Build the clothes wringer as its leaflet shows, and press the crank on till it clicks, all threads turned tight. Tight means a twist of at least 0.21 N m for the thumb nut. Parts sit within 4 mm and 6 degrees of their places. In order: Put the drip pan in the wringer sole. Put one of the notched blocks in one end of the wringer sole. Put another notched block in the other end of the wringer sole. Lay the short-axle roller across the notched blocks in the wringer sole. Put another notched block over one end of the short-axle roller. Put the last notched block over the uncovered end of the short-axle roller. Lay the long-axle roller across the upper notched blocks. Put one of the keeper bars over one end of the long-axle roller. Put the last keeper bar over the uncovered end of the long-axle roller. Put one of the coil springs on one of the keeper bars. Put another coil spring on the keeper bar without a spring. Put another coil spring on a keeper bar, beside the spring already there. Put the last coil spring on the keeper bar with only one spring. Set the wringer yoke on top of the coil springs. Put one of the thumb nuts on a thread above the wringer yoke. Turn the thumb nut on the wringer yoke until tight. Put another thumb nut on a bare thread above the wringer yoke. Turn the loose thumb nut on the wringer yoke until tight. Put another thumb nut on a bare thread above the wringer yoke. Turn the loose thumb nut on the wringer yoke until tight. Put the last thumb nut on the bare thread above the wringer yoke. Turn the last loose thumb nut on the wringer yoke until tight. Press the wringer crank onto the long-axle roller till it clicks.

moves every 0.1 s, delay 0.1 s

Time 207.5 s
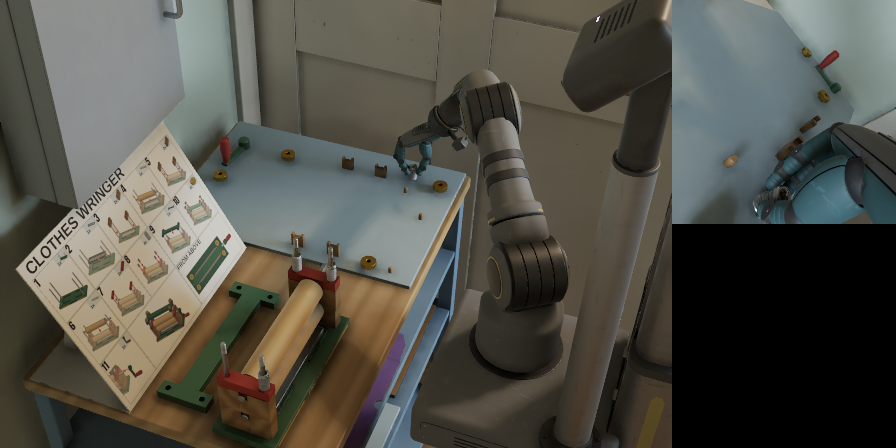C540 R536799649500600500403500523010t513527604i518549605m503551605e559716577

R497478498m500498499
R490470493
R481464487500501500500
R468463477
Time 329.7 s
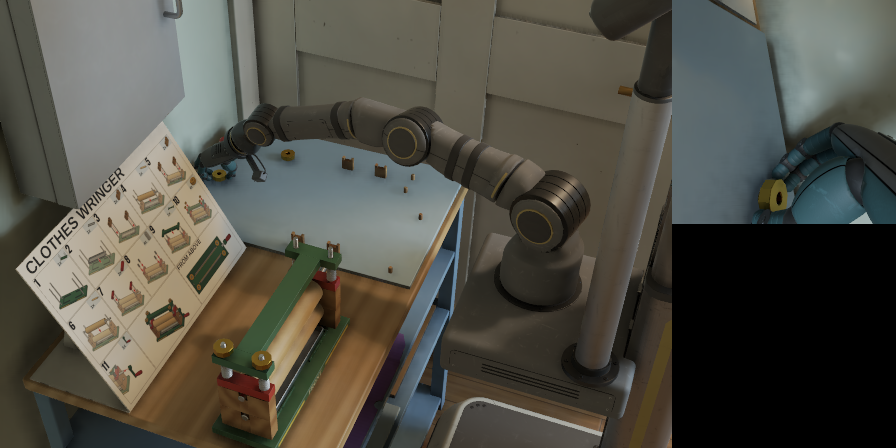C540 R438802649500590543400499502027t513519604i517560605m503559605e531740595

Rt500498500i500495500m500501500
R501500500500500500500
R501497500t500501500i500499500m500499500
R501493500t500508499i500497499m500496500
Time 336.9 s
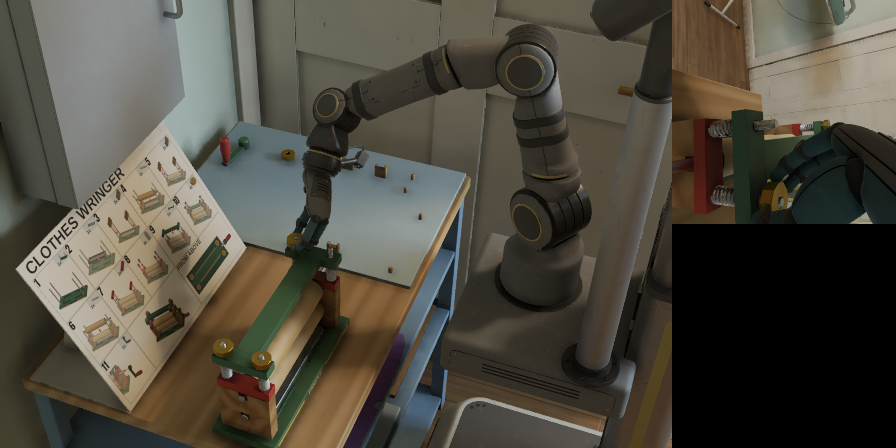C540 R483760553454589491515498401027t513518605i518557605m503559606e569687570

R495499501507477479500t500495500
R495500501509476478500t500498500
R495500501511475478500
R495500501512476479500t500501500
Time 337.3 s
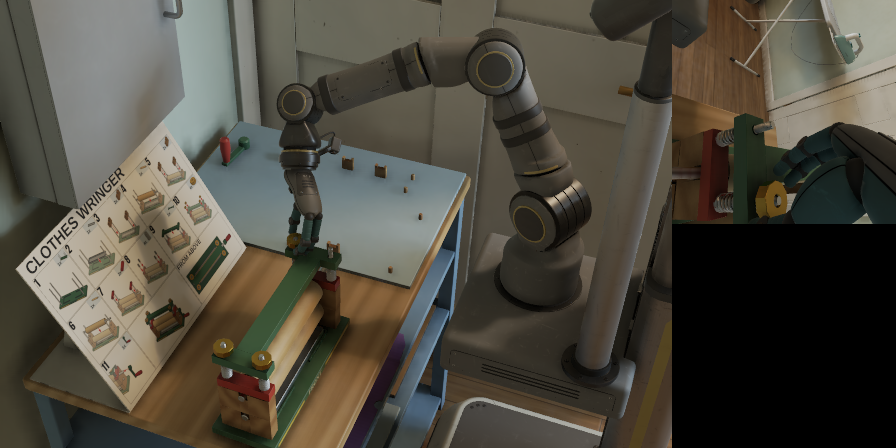C540 R482760553475596489536498407040t513513605i518565605m503565606e557694579

R495500500511479482500
R496501500510483486500
hold
hold
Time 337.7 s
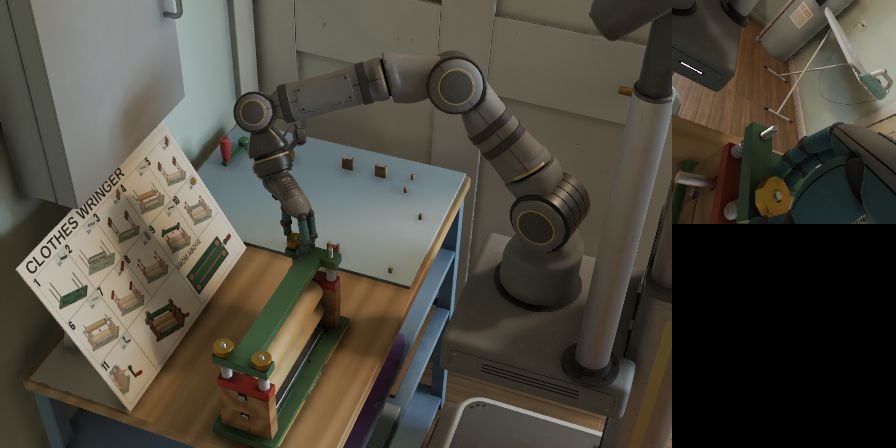C540 R482760553497600496557499418039t513513605i518565605m503565606e543703579

R500500501501498498500
hold
hold
hold
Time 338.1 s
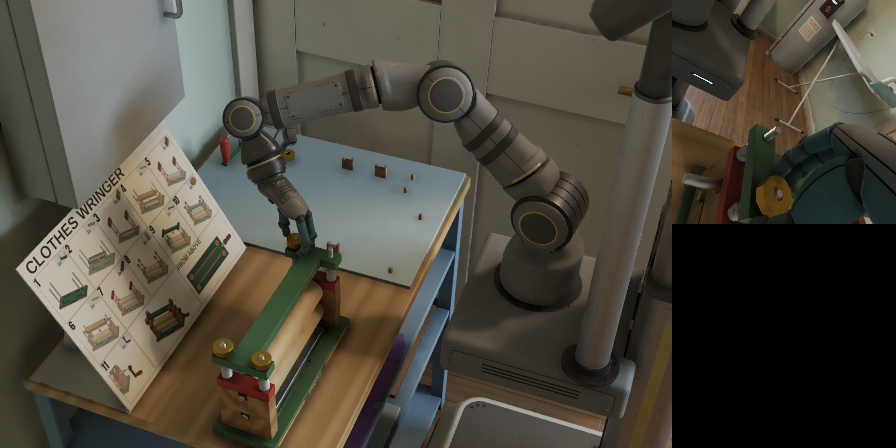C540 R482761553501600499561499421039t513514605i518565605m503565606e540706578

R501499500
Re501497494
Re501495489
Re500494485
hold
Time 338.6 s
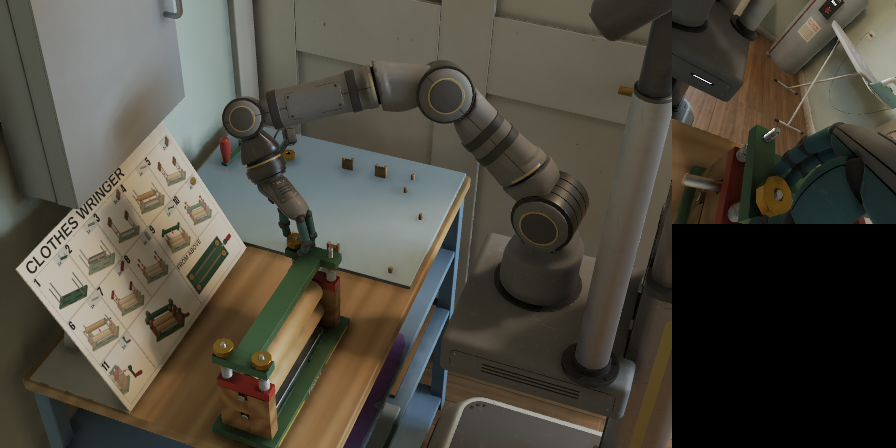C540 R482760553501600499561499421039t513514605i518565605m503565606e540705576

hold
hold
hold
hold
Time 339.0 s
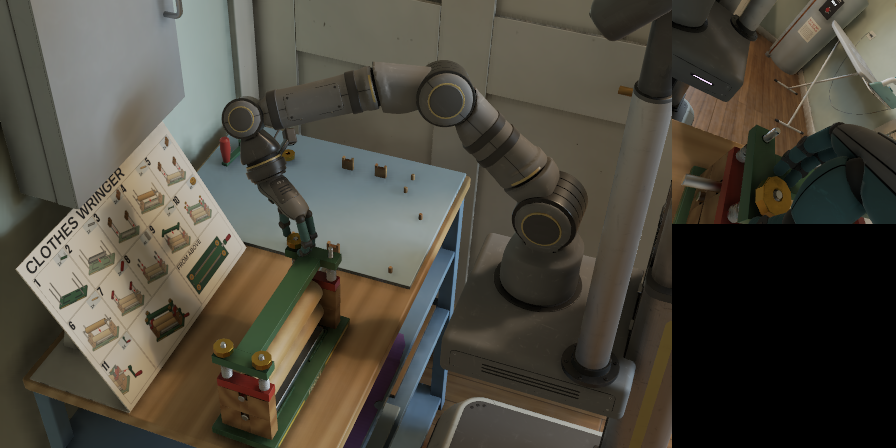C540 R482760553501600499561499421039t513514605i518565605m503565606e540704574

Rt500502500i500498500m501498500
R500499500500501500500t500506500i500495500m501494500
Ri500495500
Rt500505500i500494500m500494500
R501499501500502500500t500505500i500494500m500494500
R501499501500503500500t500500499i500494500m500494500
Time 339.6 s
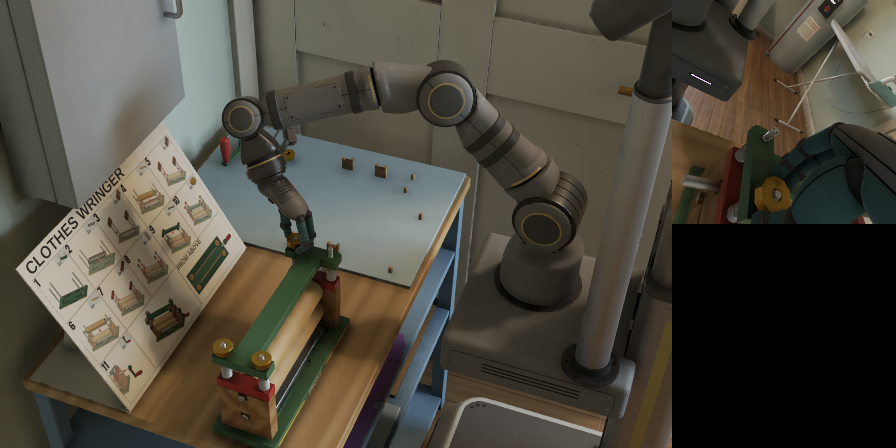C540 R482760553501600499560499420028t513518605i518560606m504559606e540704574

R501499501500509500500i500499500m500494500
R500499501500518500500t500505499i500497499m500499499
R500499501500534500500t501512498i500495498m500499498
R500499501500549500500t501516497i500492498m500497498
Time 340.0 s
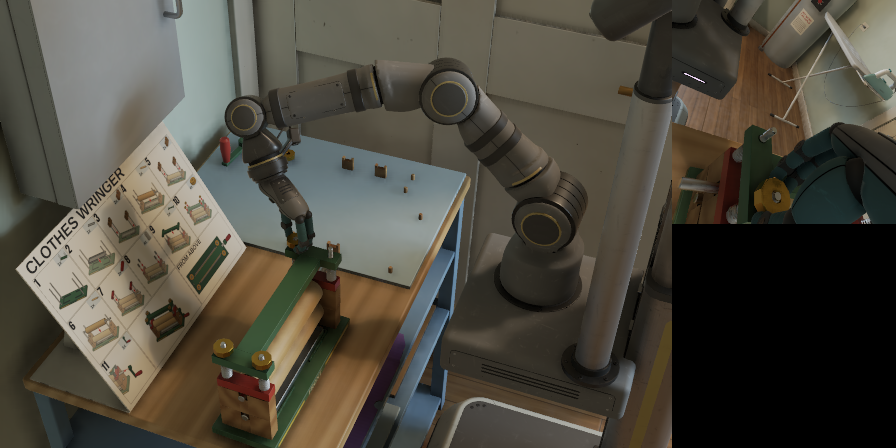C540 R482760552501600499554499416025t513518604i518557606m504555606e542703574

R500499500500563500500t502513497
R500499500500572500500t503511498i499493499
R500499500500578500500t503513497i499493498
R500499500500580501500t504514497i499492498m500496499
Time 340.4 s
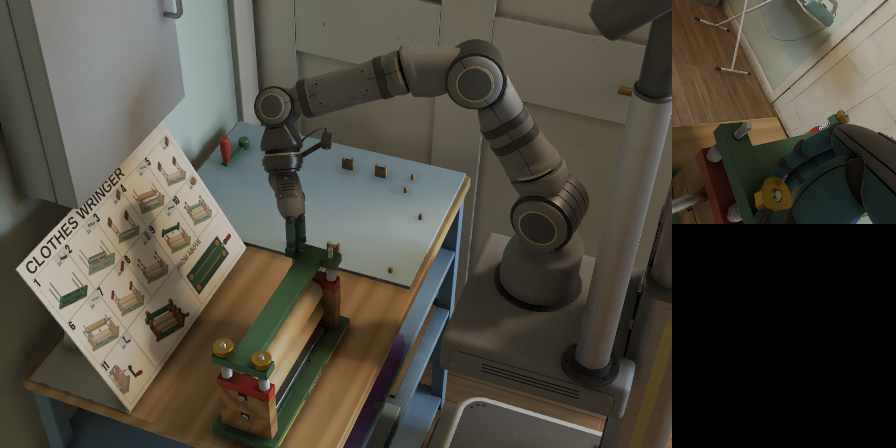C540 R482760553501600499500499400023t511520604i518556605m504555605e553694573

R500500501500581501500t503515496
R500500501500580501500
R501499501500573501500t504515496
R501499501500565501500
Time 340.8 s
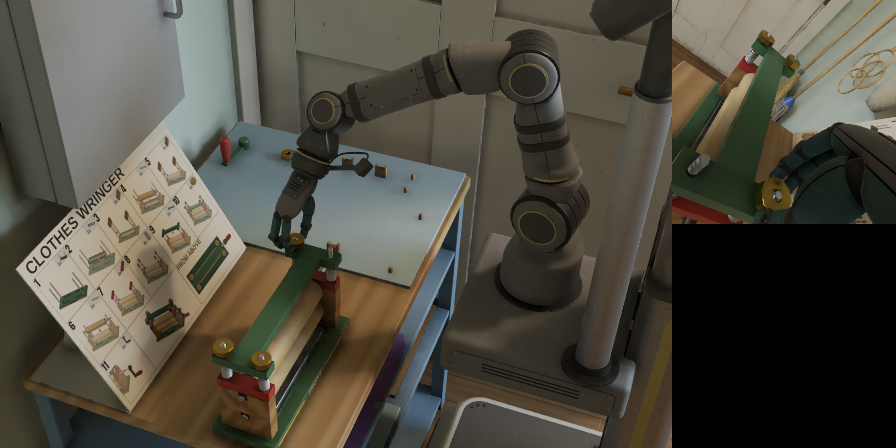C540 R481760553501600500425500433022t512520604i518556605m503555605e571686562

R500499501500558502500
R500499500500554502500t503513497i499489497m500495498e516500477
R500499500500552502500e508502473
R499499500500552501500
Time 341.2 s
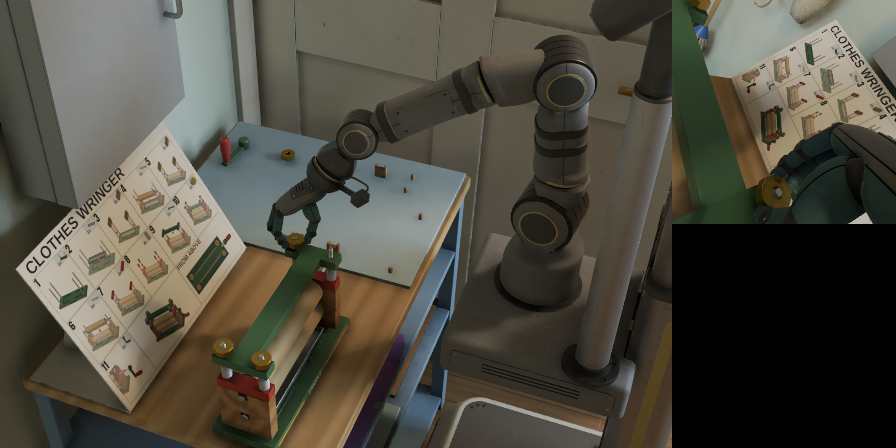C540 R482760553500600500400500494022t513522604i518558606m503556606e580685555

R500499500501554500500e492504472
R499498501501557501500e486507463
R499498501501560501500
R499498501501567501500
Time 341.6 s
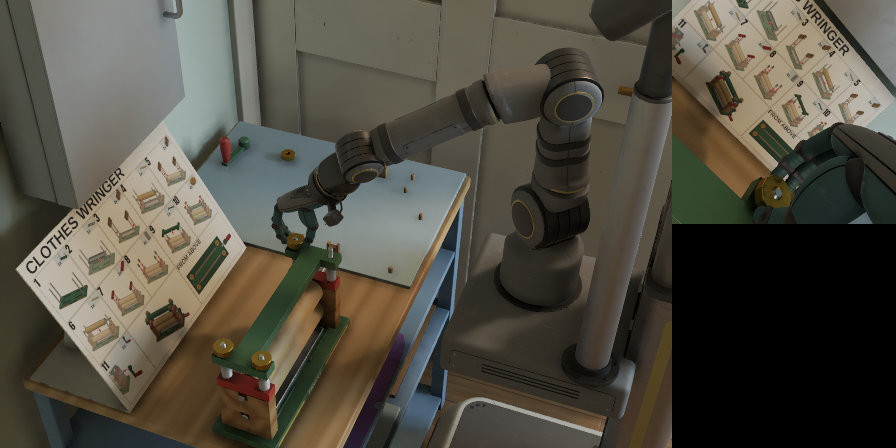C540 R482760553500600499412500547022t513522604i517558606m503556605e580686547

R500500501501573500500
R500501500500578500500
R500501500500580499500e439551453
R500501500499580499500
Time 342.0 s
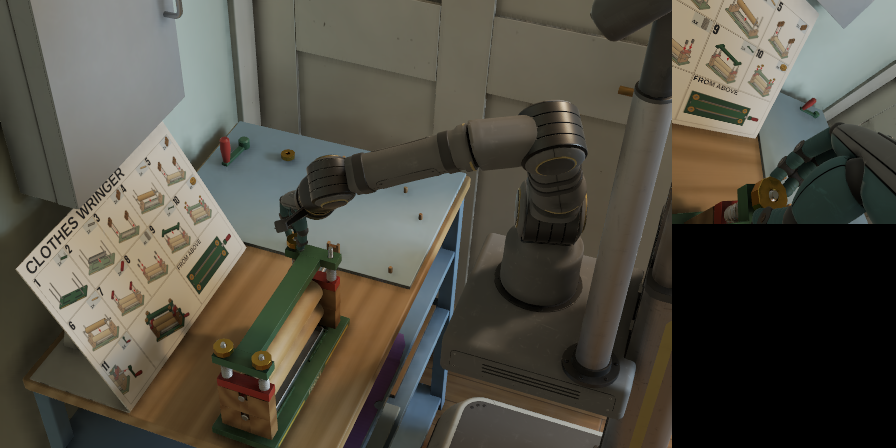C540 R482760553498600501467499594022t513520605i517556606m503554605e570695526

R500501500500575499500
R500501500500554499500
R500501500500531499500
Rt502515496i500491497m501498499
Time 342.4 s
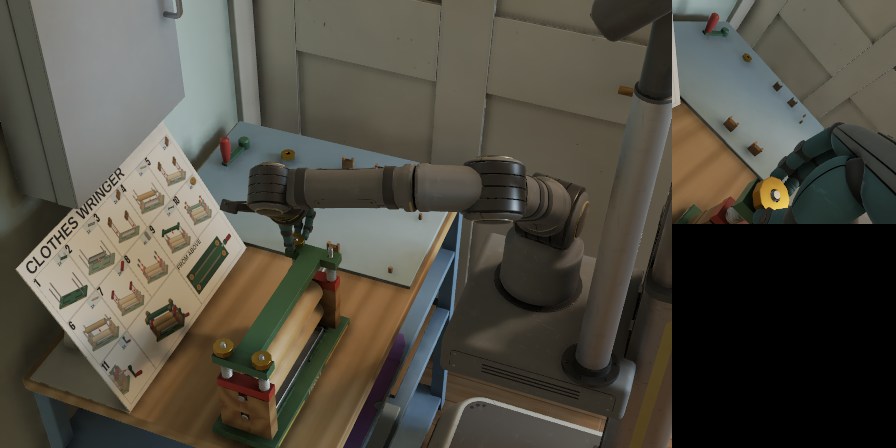C540 R482760553500600502544499590022t512520605i517556605m503554605e551709519

hold
hold
hold
R500499501500491500500t502510498i500494499m500498500
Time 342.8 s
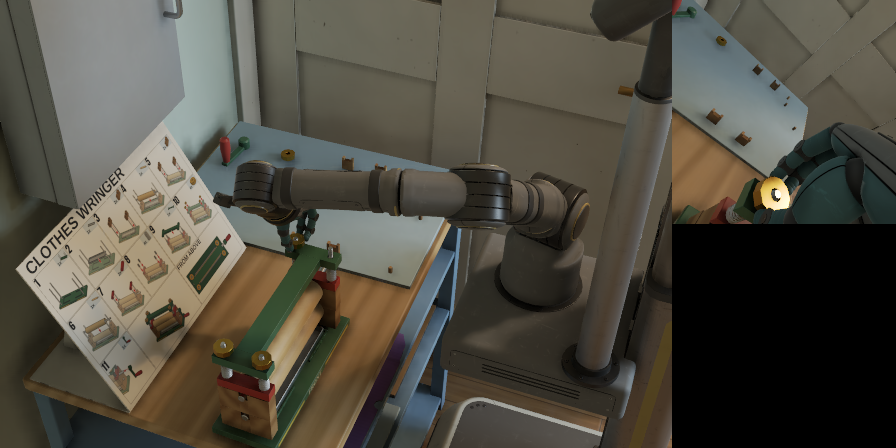C540 R482760553500600501554499584022t512520604i518556605m504554604e548712520

R499499501500480500500t501503500i500498500m500499500
R499499501500460500500t500499500i500501500m500501500e536475498
R499499501499442500500t500499500i500501500
R499498500500429500500t500498500i500502500m500502500
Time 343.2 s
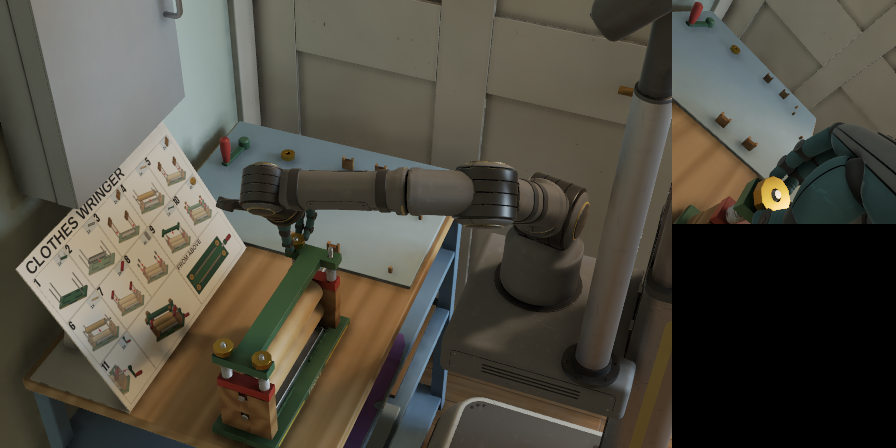C540 R482761553500600501540499591024t512519605i518557605m504555605e551709519

R500498500500422500500t500498500i500502500m500502500e563450534
R500499499501420500500t499495500i500506500m500507500
R500499499500419500500
R500502498500423500500t500498500i500504500e538464578
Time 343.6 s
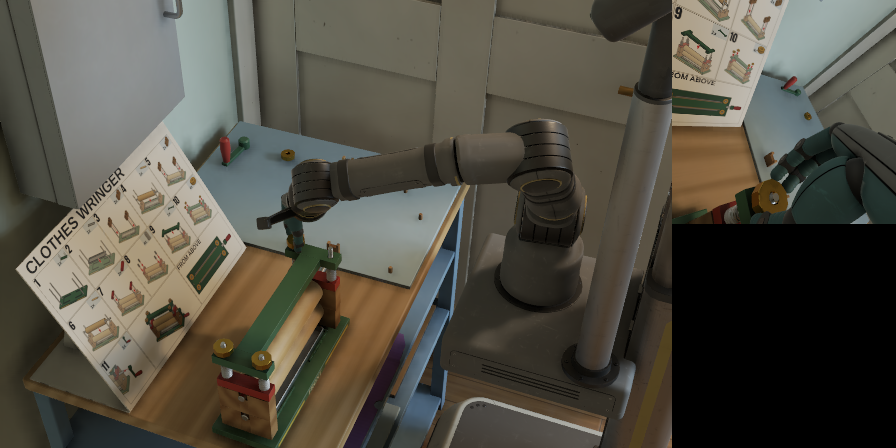C540 R481760553499600501466499594031t513516605i518560605m504558605e569695526

R501504498500427499500m500503501e527476567
R501506499500434499500t500501500i500501500e517487550
R500505500500440500500m500501500
R499502501500445500500t500501500
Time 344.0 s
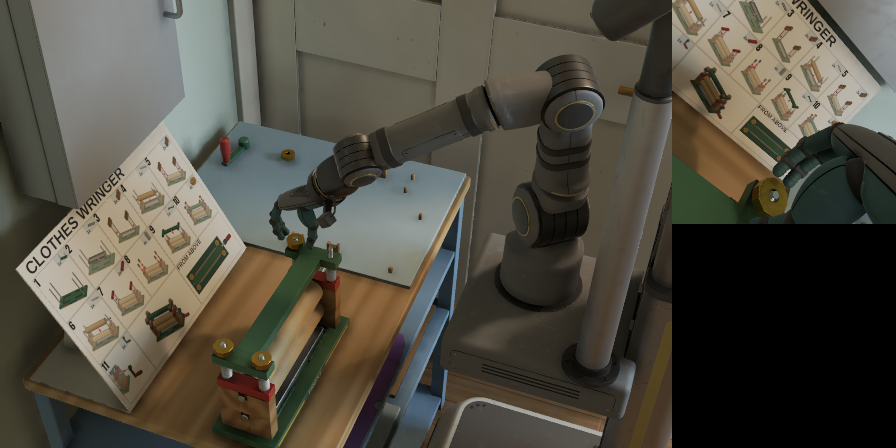C540 R482760553499600500409500542037t512514605i518563605m504564606e580686547

R499501502500446501500
R499500502500446501500
R499499502500444501500
R499498501500438501500
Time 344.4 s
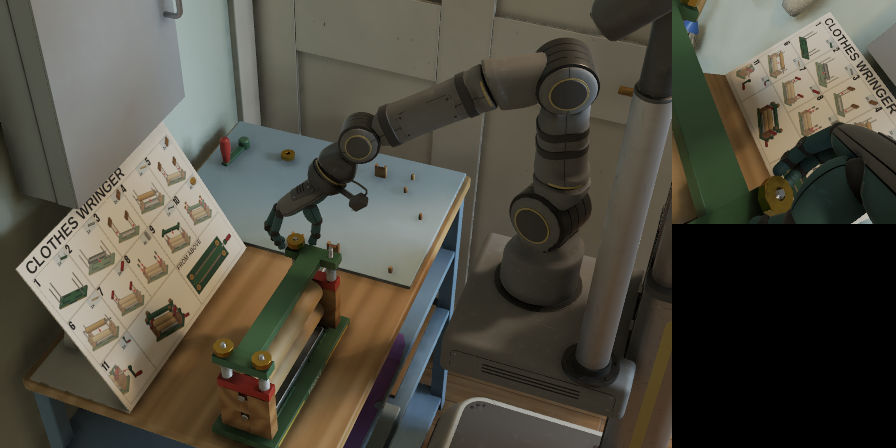C540 R482761552501600499401500486037t512514605i518564605m504564605e580685555

R499498501499431501500
R499499500499424501500
R499499501498421501500
R500499502499420501500
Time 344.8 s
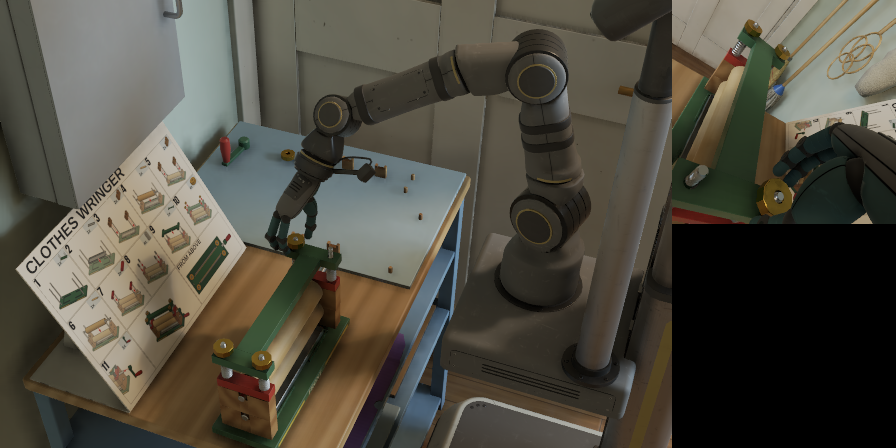C540 R482760552501600500432500427037t512514605i518564605m504564605e570686564

R501500502499420500500
R501500503500420500500
R501500503500421499500
R500500503500437499500
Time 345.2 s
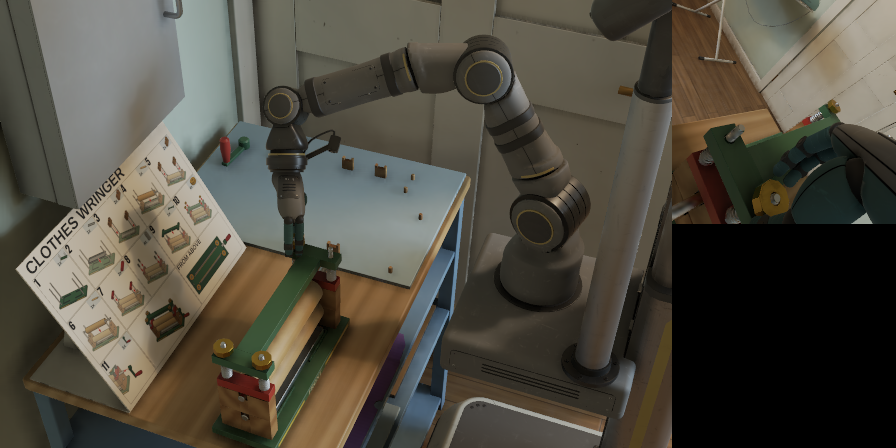C540 R482760552500600499510499400037t512514605i518564605m504564605e552696576

R500500503500460499500
hold
hold
hold
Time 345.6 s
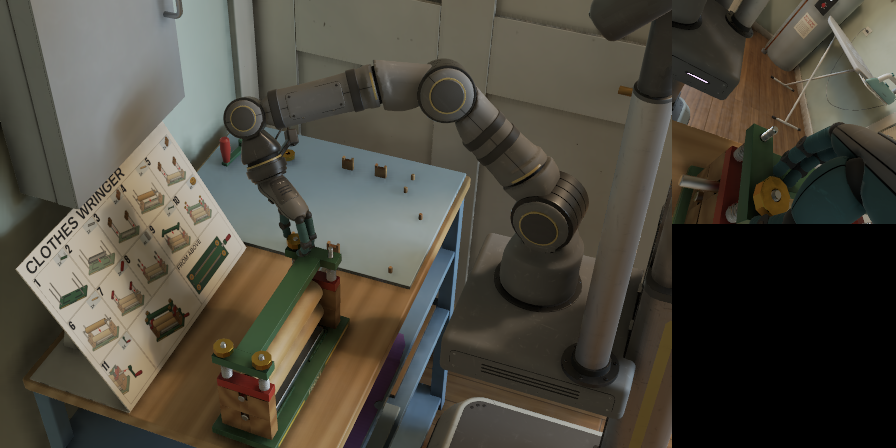C540 R482760552501600499560499420037t512514605i518564605m504564605e540705576

hold
Rt500502500i500499500m500499500
R500500501500501500500t500506500i500495500m500495500
hold
R500500501500502500500t500506500i500495500m500495500
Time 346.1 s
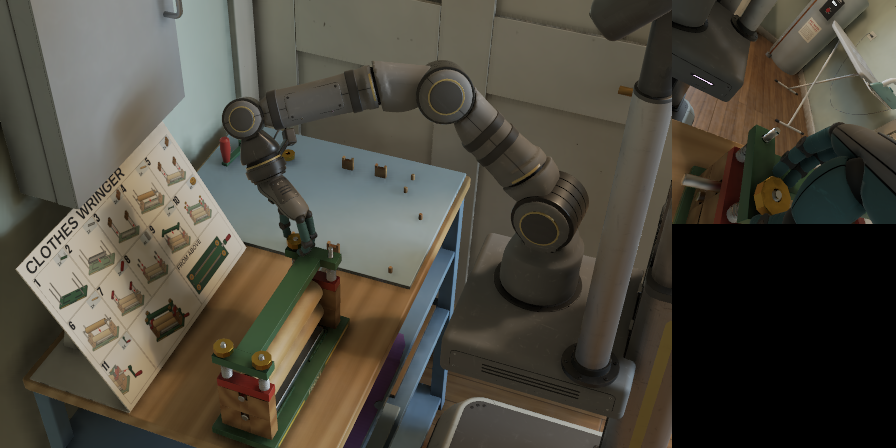C540 R482760553501600499561499421034t512516605i518562605m504563605e540705576

R500499501500502500500t500500499i500495500m500495500
R500499500500503500500i500495500m500495500
R500499500500509500500i500499500m500495500
R500500501500518500500m500498500
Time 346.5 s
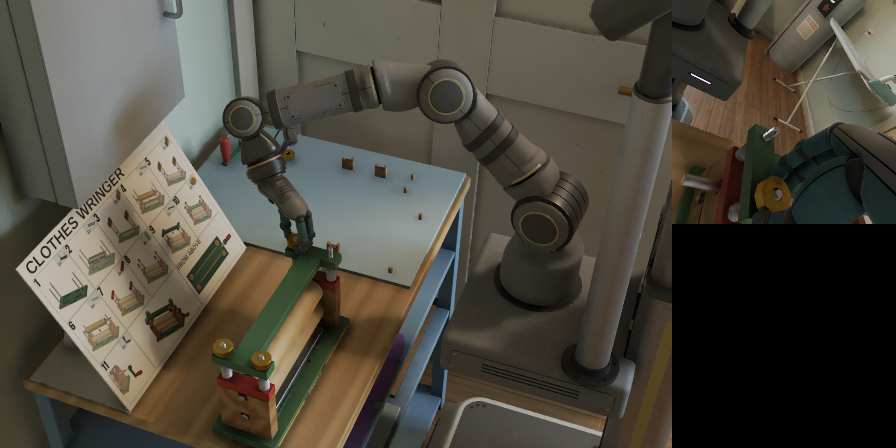C540 R482760553501600499559499420026t512518604i518557606m504556605e540705576

R500500501500534500500t501506500i499496499m500500499
R500499501500549500500t501511498i499492498m500498499
R500499501500563501500t502515497i499490497m500496498
R500499500500572501500t501511498i500492498
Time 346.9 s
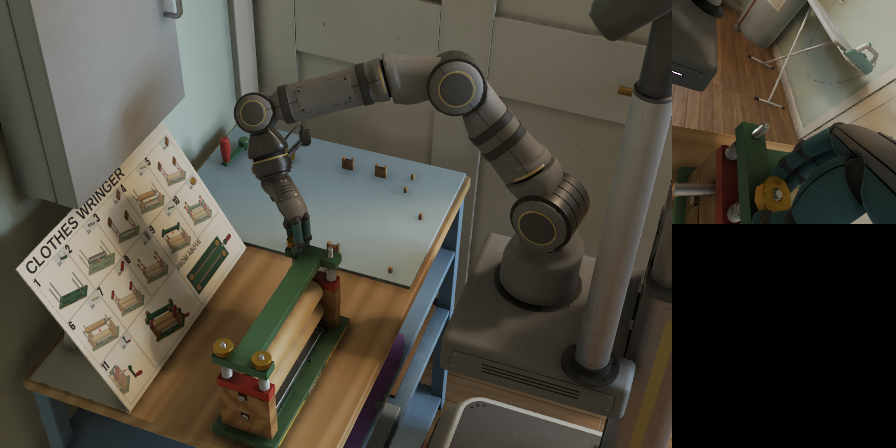C540 R482761553501600499535499406024t512519604i518556605m504556605e546700577

R499499501500578500500t501509498i500493498m500497499
R499499501500580500500t501511498i500493498m500497499
R499499502500581500500t502513497i499492498
R500499502500580501500t502514497
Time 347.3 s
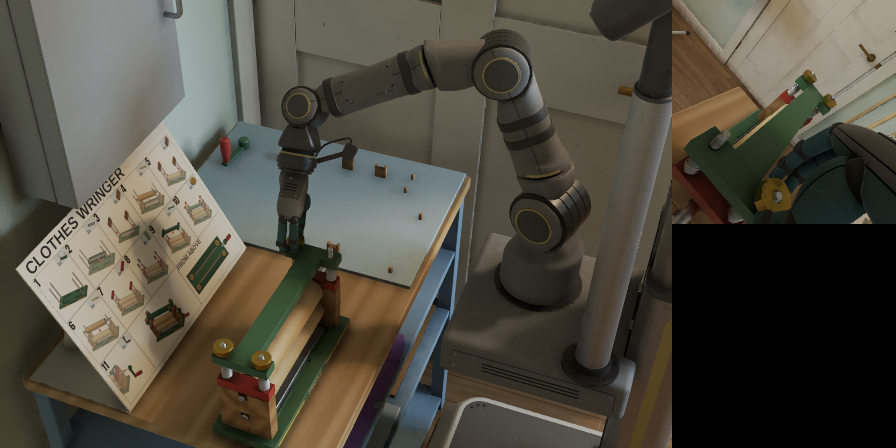C540 R481761552501600499459500409023t512519604i518555605m504555605e563689570

R500499502500573501500m500496499
R500499502500565502500
R500499502500559502500e524498472
R500499501500556502500e516501469
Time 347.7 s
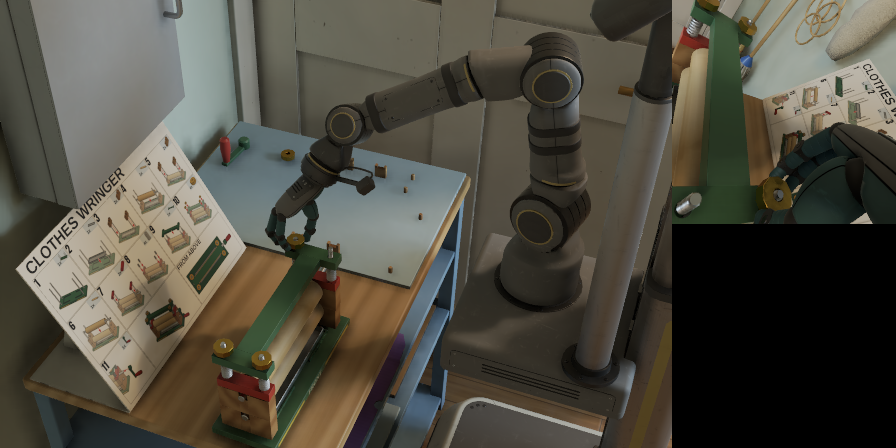C540 R481761553501600500406500466023t512521604i518556606m503556605e577685558

R499499501500555501500
R499498501500557501500t502511497i499489497e500508452
R499497501501563500500
R499498502501571500500
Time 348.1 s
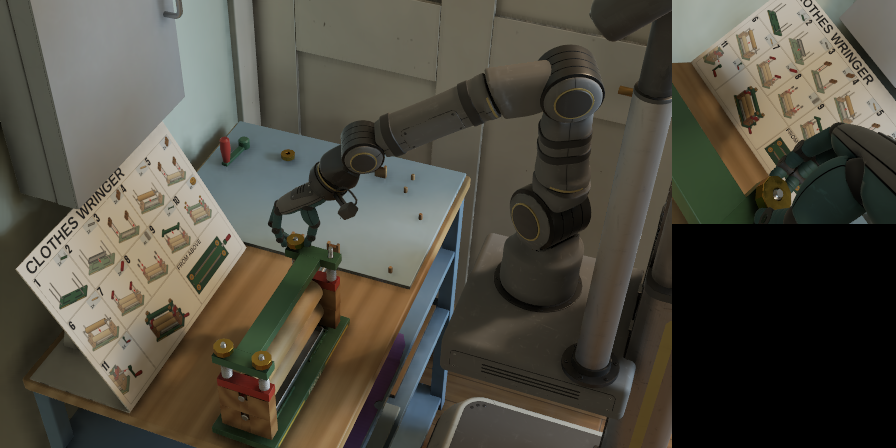C540 R481761553499600499403500524023t512521604i518556606m503556605e581685549

R500500502502577500500
R500502502501580500500
R501502501501581500500
R501502501500581500500
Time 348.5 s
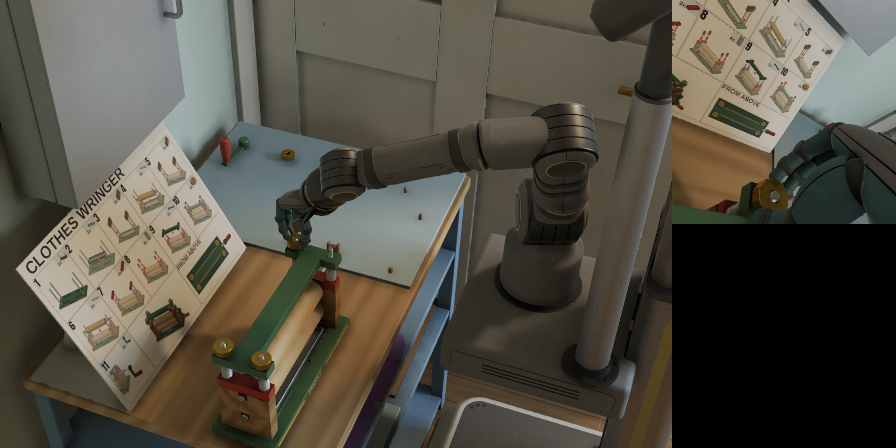C540 R481760553499600500447499585023t513520604i518555606m503555605e574695524

R501502500500581499500
R501502500500576499500e432542503
R501501500500555499500
hold
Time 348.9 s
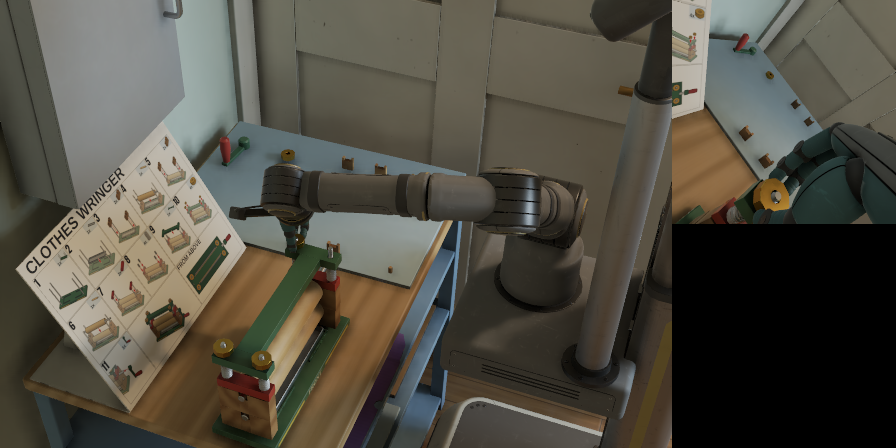C540 R481760553499600501529499596023t512520604i518555605m503555605e554711515

hold
hold
R500500500499501500500
hold
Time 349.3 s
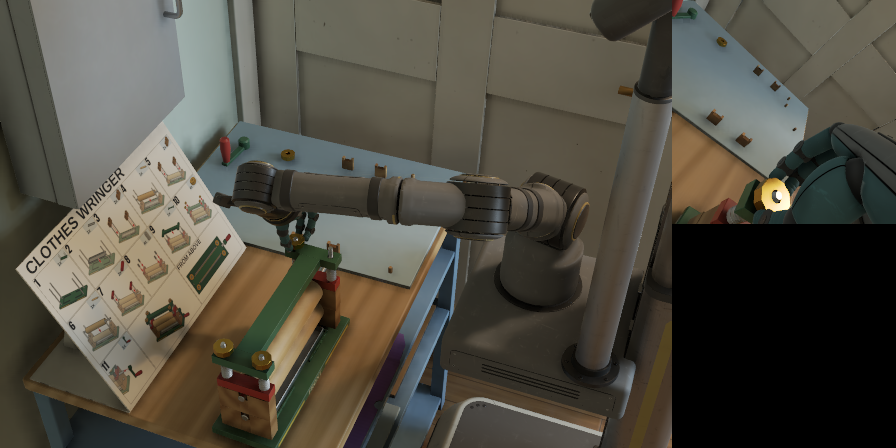C540 R482761553500600502554498584023t512519604i518555605m503554605e547714517

hold
hold
R500500500500490500500t501509498i500494498m500498499
R500500500500479500500t500503500i500498500m500499500
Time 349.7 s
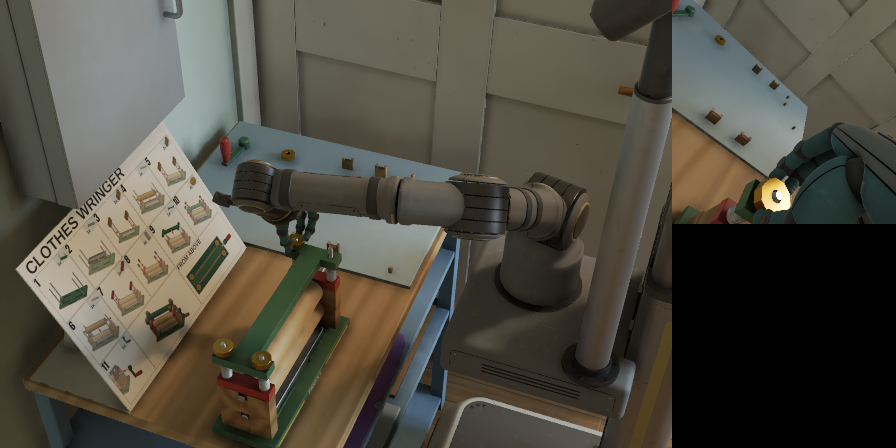C540 R481761553500600501554499584023t512519604i518555605m503555605e547715518

R500500500500459500500t500499500i500501500m500501500
R499499500499442500500t500499500i500501500m500502500e553465497
R499498500499428500500t499498500i500502500m500502500
R500497500500422500500t499498500i500502500m500502500
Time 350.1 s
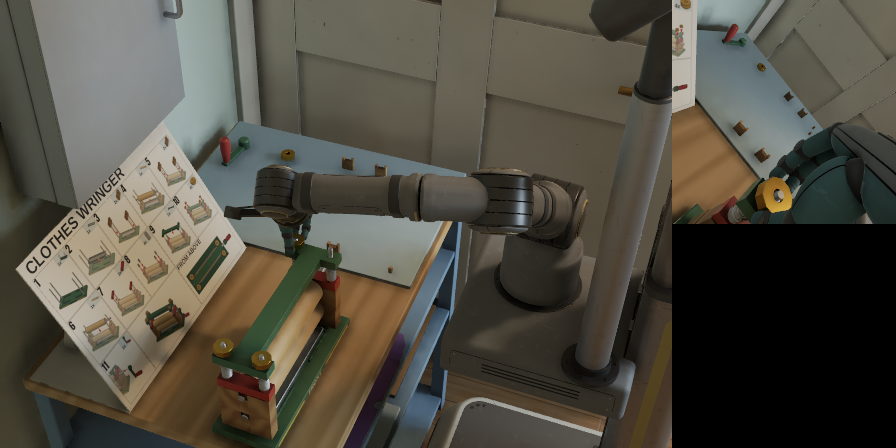C540 R481761553500600501517499598026t513517604i518557606m503556605e555710515

R500499500500419500500t500495500i500508500m500507500
R500500499501419500500i500507500e553448565
R500501499500422500500
R501503498500426500500t500501500e528465582
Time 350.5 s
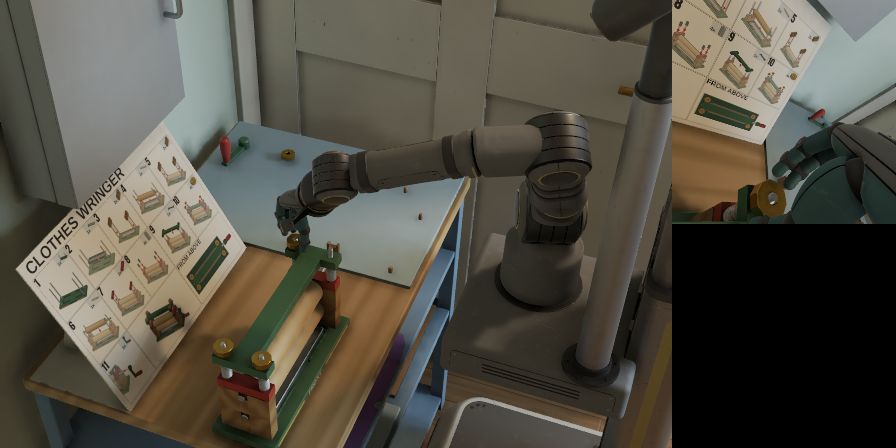C540 R481759553499600501439499579037t513513604i518564606m503562605e573695525

R501505498500433500500
R500506500500439500500
R500505501500445500500m501501500
R499503502500446500500
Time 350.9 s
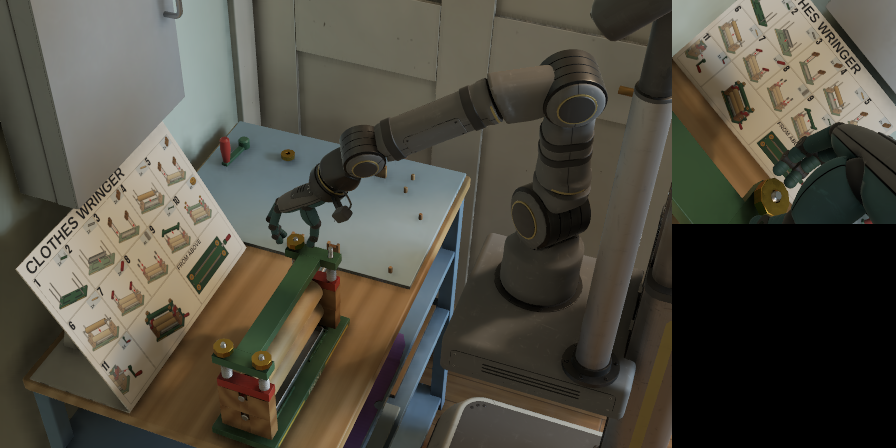C540 R481760552499600500402499520037t513515604i518565606m503563605e581685548

R499501502500445500500
R499500502500442501500
R499499501500436501500
R499499500499429501500
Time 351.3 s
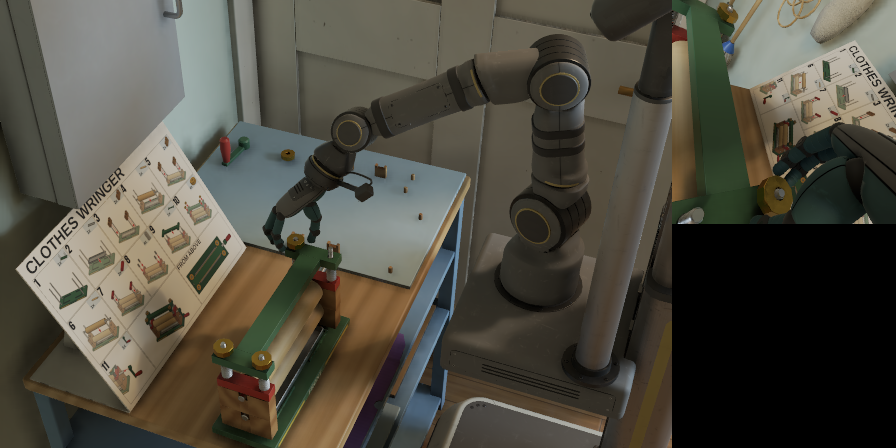C540 R482761553501600500407501464037t513515604i518565606m504564605e578685557

R499499500499424501500
R500499501499421501500e446524550
R500499502499420501500
R501499503499420500500
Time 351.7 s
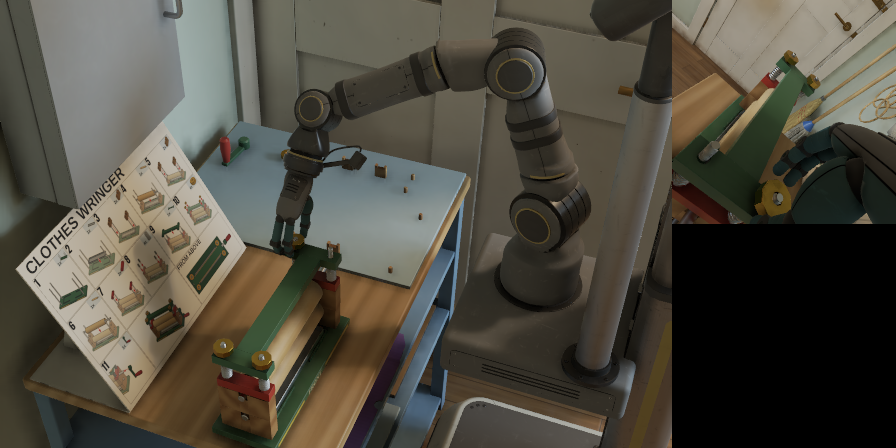C540 R481761552500600500460500408037t513515604i518565606m504564605e565688569

R501499504499420500500
R501500504500422499500
R500500503500439499500
hold
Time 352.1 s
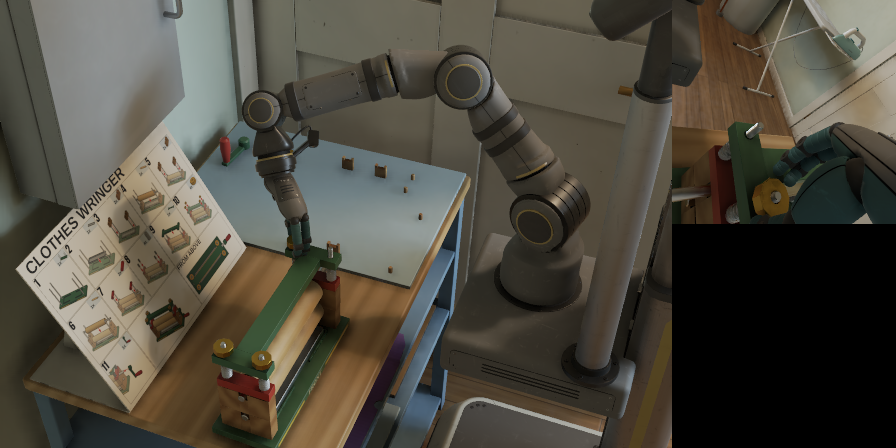C540 R482761552500600499541499409037t513515604i518565606m504564605e547700579

hold
hold
hold
hold
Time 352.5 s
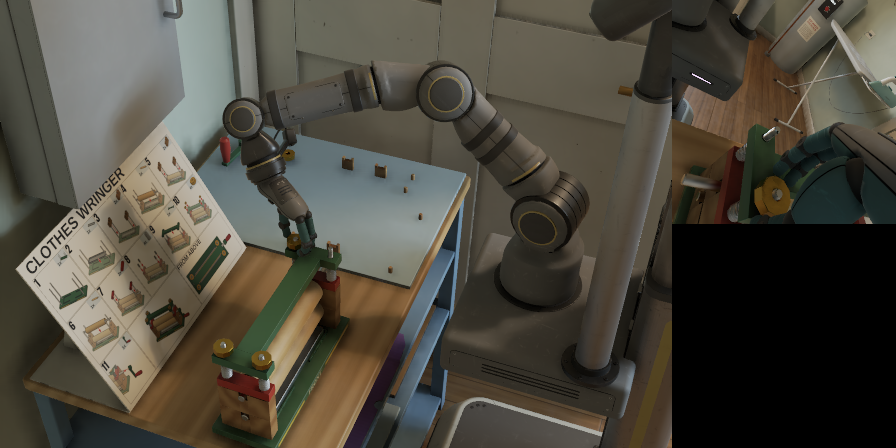C540 R482761553501600499561499420037t513515604i518565606m504564605e540706579

Rt500502500i499497499m500499500
Rt500505500i499494499m500496500
R501500501500501500500i500494500
Rt500504500m500496500
R500500501500502500500t500504500i500496500m500496500
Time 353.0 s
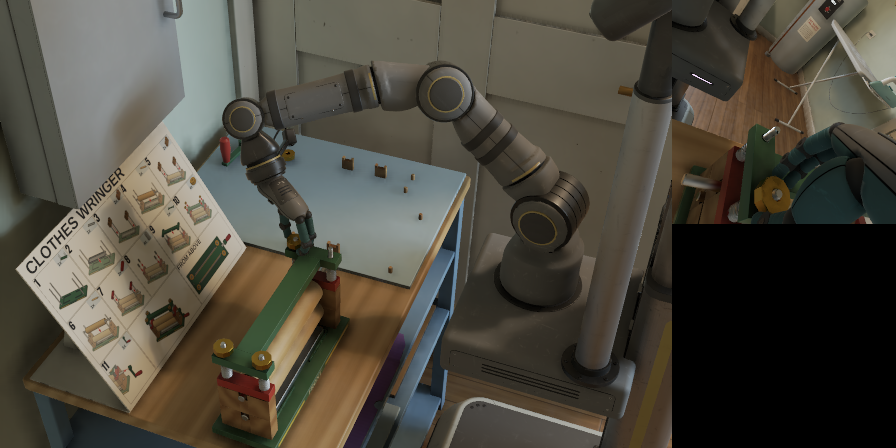C540 R482761553501600499560499420030t513518604i518560605m504561605e540706579

R500499501500503500500t500499500i500495500m500496500
R500499501500509500500i500497500m500496500
R500500501500518501500i500500499m500496501
R500500501500534501500i500501500m500496501
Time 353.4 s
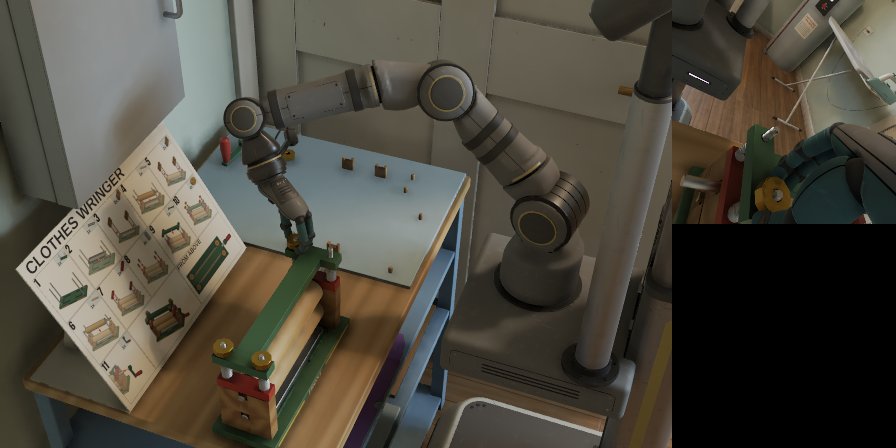C540 R482761553501600499558499419026t512518605i518557606m504557605e541706579

R500500501500549501500t500502500i500498500m499500500
R500499501500563500500t501507499i500494499m500499499
R500499501500572500500t501512498i499491498m500498498
R499499501499578500500t502514497i499490497m500495498
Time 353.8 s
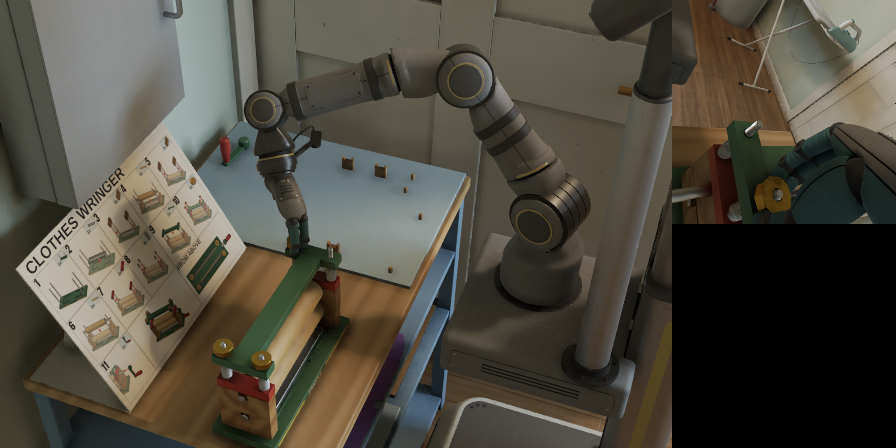C540 R482761553500600500520499402025t512518604i518556606m503556606e550698579

R499499501499581500500i499492498
R499499502500582500500t502514497i499491498
R500500502500580500500
R500499502500574501500
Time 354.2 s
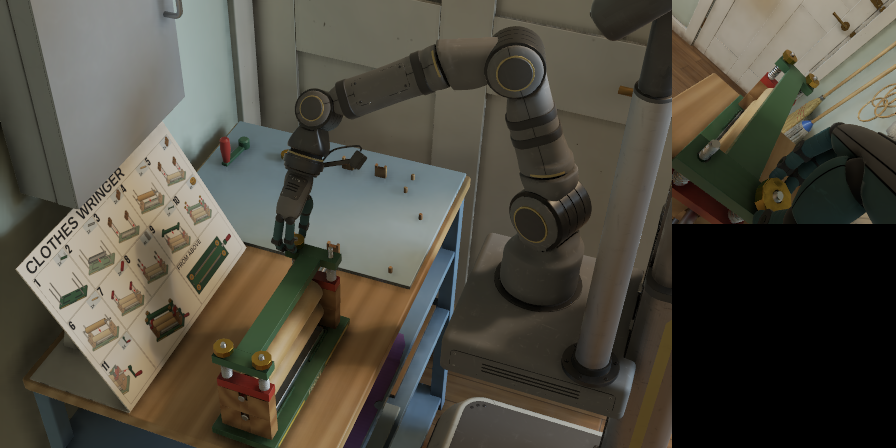C540 R481761552501600499441500419023t512519604i518555605m503555605e567687568

R500499502500567502500
R500499502500562502500e525499464
R500499501500559502500
R500498501500558501500e508507448
